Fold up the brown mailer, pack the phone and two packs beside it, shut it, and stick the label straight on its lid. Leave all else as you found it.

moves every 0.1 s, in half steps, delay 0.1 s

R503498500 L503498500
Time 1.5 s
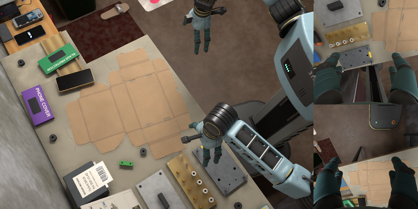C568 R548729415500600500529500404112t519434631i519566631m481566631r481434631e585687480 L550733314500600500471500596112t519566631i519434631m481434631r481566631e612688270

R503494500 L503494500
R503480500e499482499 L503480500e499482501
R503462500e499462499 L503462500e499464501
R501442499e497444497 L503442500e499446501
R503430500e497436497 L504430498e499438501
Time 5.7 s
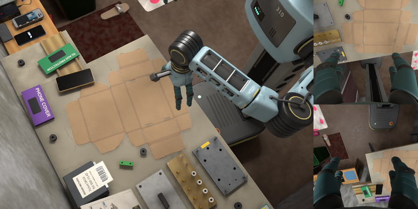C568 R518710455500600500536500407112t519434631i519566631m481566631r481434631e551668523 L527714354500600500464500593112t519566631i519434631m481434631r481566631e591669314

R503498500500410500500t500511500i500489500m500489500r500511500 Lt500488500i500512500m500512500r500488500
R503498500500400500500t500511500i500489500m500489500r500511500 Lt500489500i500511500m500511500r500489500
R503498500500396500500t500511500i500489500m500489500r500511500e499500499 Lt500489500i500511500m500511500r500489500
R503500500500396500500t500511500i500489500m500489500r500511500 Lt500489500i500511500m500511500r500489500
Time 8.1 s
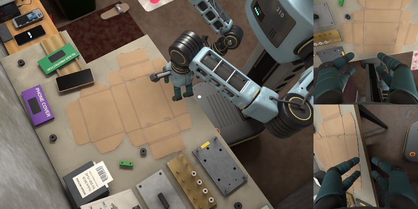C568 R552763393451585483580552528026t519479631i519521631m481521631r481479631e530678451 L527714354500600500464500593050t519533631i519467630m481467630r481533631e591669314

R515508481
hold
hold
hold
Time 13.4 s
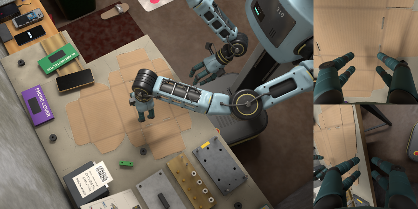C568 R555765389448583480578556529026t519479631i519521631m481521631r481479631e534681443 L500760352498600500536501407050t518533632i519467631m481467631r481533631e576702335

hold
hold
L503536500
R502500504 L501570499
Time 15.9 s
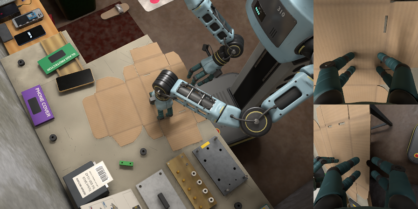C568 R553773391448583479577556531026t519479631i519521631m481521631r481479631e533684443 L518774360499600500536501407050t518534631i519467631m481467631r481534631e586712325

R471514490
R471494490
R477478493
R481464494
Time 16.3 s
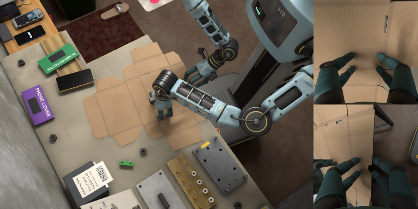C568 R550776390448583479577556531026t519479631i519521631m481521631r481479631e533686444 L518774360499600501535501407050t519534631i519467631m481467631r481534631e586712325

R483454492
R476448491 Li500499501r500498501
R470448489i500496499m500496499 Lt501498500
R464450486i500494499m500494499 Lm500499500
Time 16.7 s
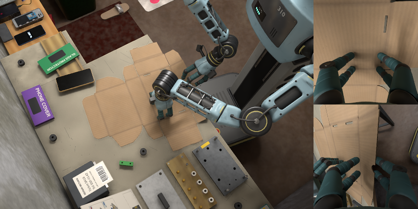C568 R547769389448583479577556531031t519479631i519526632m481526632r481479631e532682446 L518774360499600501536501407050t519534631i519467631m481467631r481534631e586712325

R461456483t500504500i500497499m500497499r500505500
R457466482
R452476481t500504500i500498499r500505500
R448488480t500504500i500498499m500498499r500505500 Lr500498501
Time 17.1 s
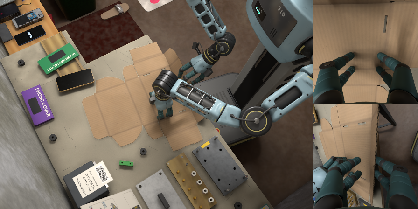C568 R542763387448583479577556531028t519482631i519527632m481527632r481483631e531677450 L518774360499600500536501407050t519533631i519467631m481467631r481533631e586712325

R445498477t500504500r500504500 Lt500498499
R444510478t500502500i500498499r500501500 Li500499502
R447520478t500505498i500486497m500486497r500510496
R451528482t500503498i500490498m500490498r500507497e501512493
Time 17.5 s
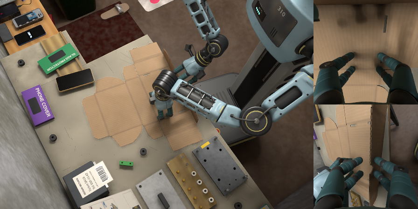C568 R534762384448583479577556531024t519486631i519526631m481526631r481487631e530676451 L518774360499600500536501407050t518533631i519467631m481467631r481533631e586712325

R457532485500500500500t500502499
R464536486501500496500t500502500i500493499m500492499r500505499
R471538490504500493500i500494499m500493499r500504499
R477534493504500493500i500494499r500503499 Lt501499500i500500501r500498501
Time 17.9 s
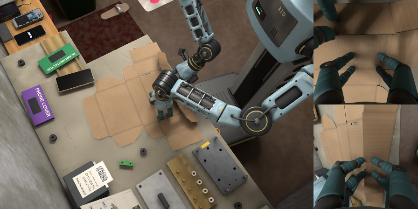C568 R529766382450584479578554532013t519490629i519520629m481520630r481493629e530678451 L518774360499600500536501407050t518533631i519467631m481467631r481533631e586712325

Rt500503499i500494499m500493499r500504499 Lr500498501
Ri500494499m500493499r500506498
Rt500504498i500493498m500492498r500508497
Rt500504499i500491498m500490498r500509497 Lr500497501
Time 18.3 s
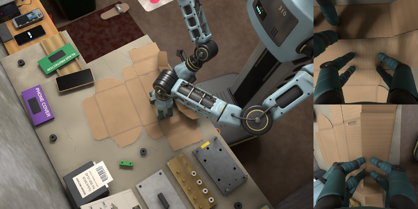C568 R529768382453586480579551533009t519492629i519517629m481518629r481492629e530679451 L518774360498600500535501406050t518533631i519467631m481467631r481534631e586712326

Rt500504499i500491498m500489498r500510496
Ri500493498m500488497r500511495 Lt501498501i500499501r500496501
Rt500505498i500495498m500487497r500512495
Ri500496499m500486497r500513495
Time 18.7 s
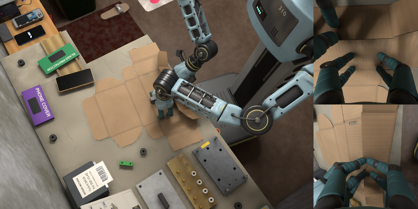C568 R528767381452585479579552533000t519494628i519508626m481515627r481494628e530679451 L518774360499600500535500406050t519533631i519467631m481467631r481533632e586712326

Rt500504498i500495498m500490497r500512494 Lr500497500
Rt500505498i500494498m500493498r500513494
Ri500493497m500492497r500514493
Rt500506498i500492497m500491497r500515493 Lt500499500
Rt500507497i500491496m500490496r500516492
hold
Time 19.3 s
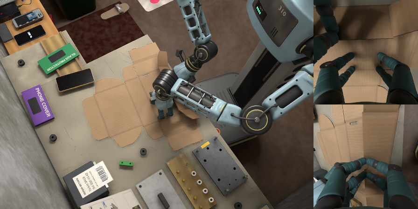C568 R528768381451585480579553532000t519495627i519507626m481508626r481496627e530679451 L518774360499600500535500407050t519532631i519467631m481467631r481533632e586712326

Rt500508496i500489495m500488495r500518490
Lt500500499r500497499
Rt500509495i500487493m500486493r500520488
R493500499t500510495i500486493m500485493r500521488
R499460501501502496500t500511494i500486492m500484492r500522487 Li500500501r500497500
R516428509500508492500i500485492m500483491r500522486 Lt500500501
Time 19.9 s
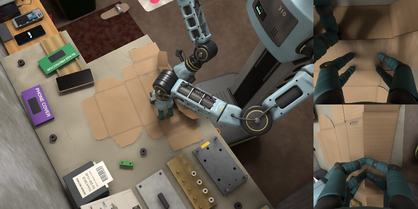C568 R528767381452585480579552533000t519496627i519507626m481508626r481497627e530679451 L518774360499600501536501407050t519533630i519467631m481467631r481533631e586713326

R542410519494520486500t500510495i500486493m500484492r500519488 Lm500501500
R561424531492530479500t500513494i500483491m500481490r500522486
R561452534490538475500t500494504i500506505m500504504r500492504
R551478533490540472500t500494504i500505505r500492504
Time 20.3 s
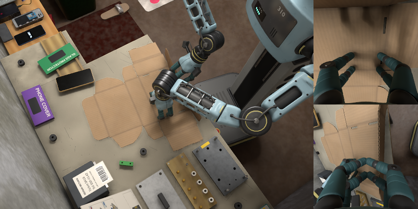C568 R534755384457588482585547523000t519496627i519507626m481509627r481498627e530673456 L518774360500600500536500407050t519533631i519467631m481467631r481533631e586712326

R543494534489540471500i500503504
R538502532489540471500i500500502m500500502
R535504532490538472500t500501500i500499500m500499500r500502500e493510531
R525504523493528480500t500512494i500483491m500483492r500518491 Lt499500501
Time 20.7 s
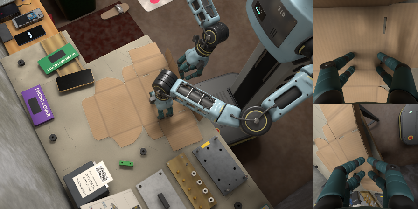C568 R541754390467593484594534501004t519491631i519511631m481512631r481491631e529673461 L518774360500600500536500407050t519533631i519467631m481467631r481533631e586712326

R513504512t500499500i500499500m500498500r500499500 Li500499501
Rt500497502m500501502r500495502 Lr500496501
R500502500500502497500
hold
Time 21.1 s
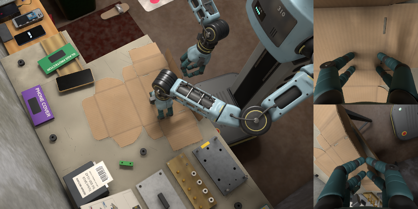C568 R544754392471595485596528491001t519491631i519508630m481509631r481492630e528674463 L518774360500600500536500407050t519533631i519467631m481467631r481533631e586712326

hold
Lr500497500
L499502499500500500500
hold
Lm500501501
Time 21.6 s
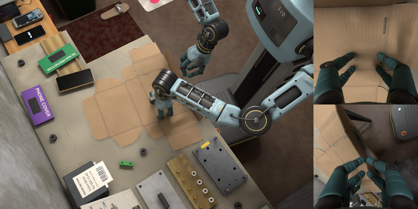C568 R544754392472595485596527491002t519491632i519509631m481510631r481491631e528674464 L518774360500600500536500407050t519533631i519467631m481467631r481533631e586712326

Lr500498500
L504502501t500501500i500499500m500499500r500499500
L504502501m500499500
R507500507498504496500 L504506501r500502500
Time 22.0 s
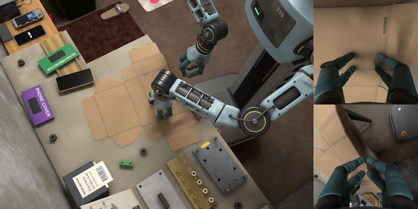C568 R543754392472595485596527491002t519491632i519509631m481510631r481491631e528674464 L518774360500600500536500407050t518533632i519467632m481467632r481531631e586712325

R516504521495516487500 L507516501t500501500
R526508534491530481500 L508524500t500501499r500503500
R526510543489538474500
R520512546487542469500 L508524500i500499500r500503500
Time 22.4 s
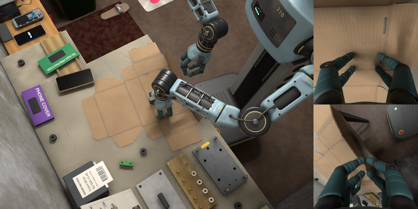C568 R545754394476596485596522484002t519491632i519509631m481510631r481491631e527675466 L518774360500600500536500407050t518533631i519467631m481467631r481531631e586712325

R512514546487542469500 Lt501500500
R506514549487542469500 Lr500504500
R502516551487542469500
R501516552489542471500 Lm500499500r500504501
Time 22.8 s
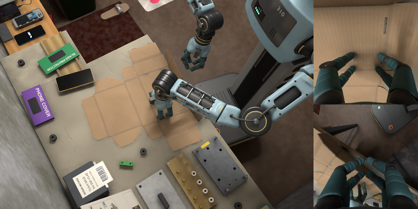C568 R548756401487598482592505462002t519491632i519509631m481510631r481491631e527679478 L518774360499600500536500407050t518533630i519467631m481467631r481532630e586713325

R500516554489540471500 L508524500499500499500t501500501r500504501
R500516554489540471500 Li500499501
R498518552489540471500 Lr500504501
R497520551489540471500 Lr500505501
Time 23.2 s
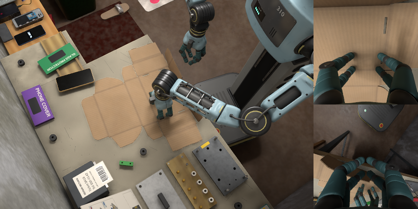C568 R548759410499597477581488442002t519491632i519509631m481510631r481491631e529683492 L518774360499600500536500407050t518533631i519467630m481467631r481532630e586713325

R494522548489540471500
R492526547489540471500
R489530544490540472500e540516569 Li500498502m500498501
R486532542490538472500
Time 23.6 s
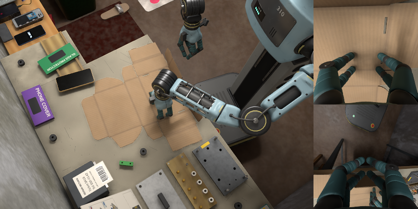C568 R547762418509595470563472428002t519491632i519509631m481510631r481491631e534687506 L518774360499600500536500407050t518534631i519467630m481468631r481532631e586712326

R483534542489538474500 Lt502499501r500505501
R486532536489534476500 L510524498
R490522526494524483500
R495512512 Lt501499501
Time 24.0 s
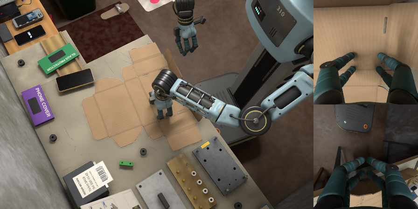C568 R545767424516591462542459419002t519491632i519509631m481510631r481491631e541690516 L518774360499600500535500406050t519534631i519467631m481468631r481533631e586712325

Lm500497501
R500500497500502500500 Li500497502r500504501
R500500497
Lr500503501
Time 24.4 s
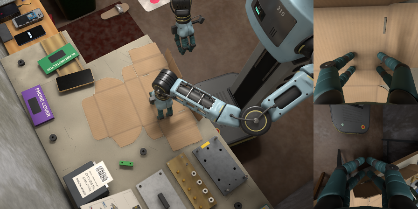C568 R545769426517590460536457417002t519491632i519509631m481510631r481491631e543690518 L518774360500600500536500407050t519533631i519467631m481467631r481534631e586712325

R499500499 Li500497501
R480502490
R452504481499500499500 Lt500499500r500502500
R417506481
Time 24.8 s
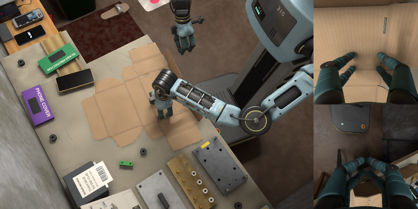C568 R543769425517590460536457417002t519491632i519509631m481510631r481491631e543690518 L518774360499600500536500407050t519533631i519467631m481467632r481534632e586712325

R392504491 Lm500498500
R377502477e467498453
R376504452500500500500 Lr500502500
R390504419 Lr500501500
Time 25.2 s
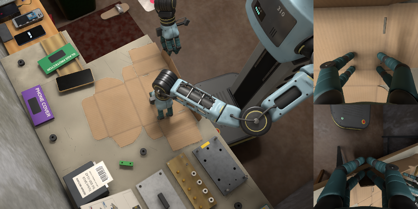C568 R527770423518590459535456418002t519491632i519509631m481510631r481491631e539691513 L518774360499600500536500407050t519533631i519467631m481467631r481534631e586712325

R415504395 Li500497501m500498500
R458504383 Lr500498500
R503506387m500512505e466506407 Lt499497500r500498500
R547504410m500518508 Li500498501m500500501r500496500
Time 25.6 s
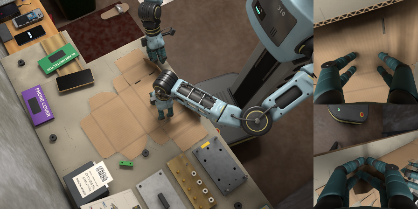C568 R515770409518590460535456417002t519491632i519509631m481495624r481486633e531692498 L518774360499600500536500407047t519536631i519472630m481470630r481536631e586713325

R577504440m500523510 Lt500493499i500503500m500506500r500490499
R573502464m500527511 Lt500488498i500508498m500510498r500483497
Rm500526509 Li500506499
R522500493m500517504 Lt500491500i500502500m500504500r500489499
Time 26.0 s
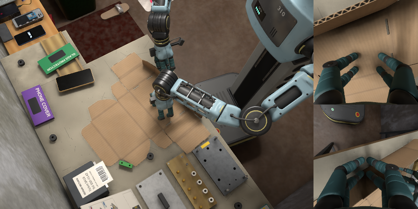C568 R524770399517590460535456417002t519491632i519509631m481513632r481489632e529692491 L519774360500600499536499407041t518534630i519477629m481476629r481531630e586712325

Rm500509502 Lt500494500i500499501m500498501r500497500
Rm500502501 Lt500496500i500496501m500494501r500503501
Rm500498500 Li500495502m500492502r500505501
Rm500494499 Lt500497501i500494502m500491502r500506501
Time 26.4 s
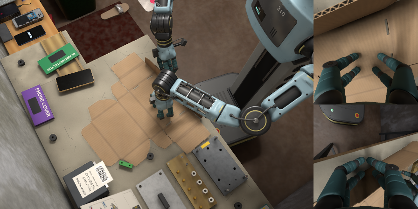C568 R526770399518590460535456417002t519491632i519509631m481523635r481490631e529692491 L519774360501600499536499407040t518533630i519477629m481479629r481523629e586712326

R497500500m500492498 Lt500498501i500493502m500491502
R468498509m500491498 Lr500506501
R432494521m500492498 Li500492502m500492502r500505501
R404488542m500493498 Lt500499501m500492502
